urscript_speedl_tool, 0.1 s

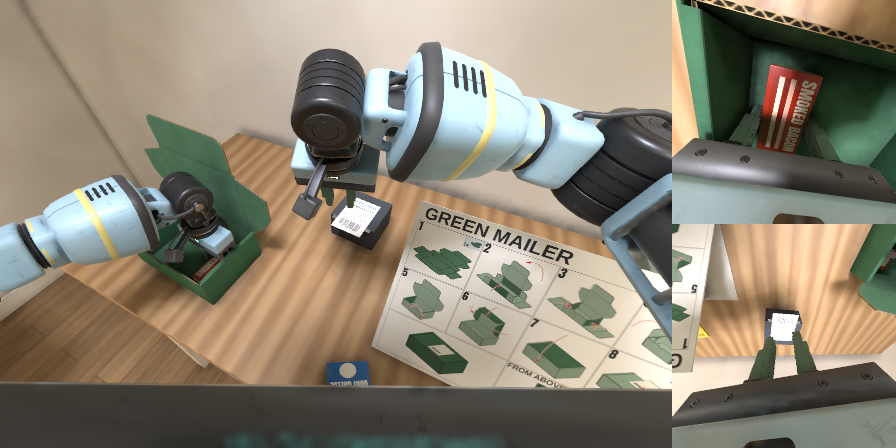R 7 324 354, 7 94 34, -99 1 17, 24. L -272 558 391, 0 100 0, -86 0 52, 58. Base. Head 1 47. Camera 1436, 0 74 68, 100 0 0

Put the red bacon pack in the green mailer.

speedl(in_tool([0.000, 0.000, 0.000, 0.00, 0.00, 0.00]), a=5) # right
rq_move(199) # right
speedl(in_tool([0.000, 0.000, 0.000, 0.00, 0.00, 0.00]), a=5) # left
rq_move(94) # left
set_base([0.000, 0.000, 0.00])
set_head([0.00, 0.00])
